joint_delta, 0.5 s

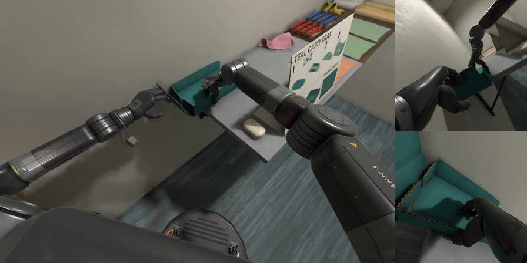R joints 77 -4 -81 41 70 -46 2, 639 102 816, 2 1 -100, 73 68 2, 55, tips 14 8 124, 21 77 125, 4 81 125, -13 77 122, -27 80 109. L joints -2 63 -15 118 26 -6 30, 474 256 878, 61 -33 -72, -63 35 -69, 48, tips 15 -15 125, 21 -78 125, 4 -79 126, -12 -79 122, -28 -81 109. Torso joints 259. Base. Head 14 52. Camera 96 20 1336, 54 15 -83, 24 -97 -2

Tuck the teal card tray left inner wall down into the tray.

R496493499485504498491502t501501500i500504501m500501500r500500500l500500500 L637480395473524446494501t500500500i500499500r500500500l501500500 B500500500
